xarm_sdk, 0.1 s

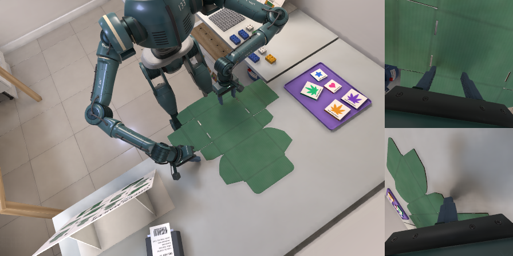R 553 -188 823, 19 54 -82, -23 -79 -57, 0. L 380 90 840, 11 0 -99, 1 -100 0, 60. Base. Camera 875 -247 1765, -44 11 -89, 51 85 -14
right.set_servo_cartesian([553.0, -188.1, 823.1, -145.1, -1.3, -17.5])
right.set_gripper_position(0)
left.set_servo_cartesian([379.5, 90.0, 840.0, 179.9, -6.2, 0.4])
left.set_gripper_position(463)
base.move(0.0, 0.0, 0.0)

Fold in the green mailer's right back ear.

right.set_servo_cartesian([553.8, -187.5, 823.0, -144.1, -0.4, -18.0])
right.set_gripper_position(4)
left.set_servo_cartesian([371.1, 78.5, 820.1, 180.1, -5.0, 0.3])
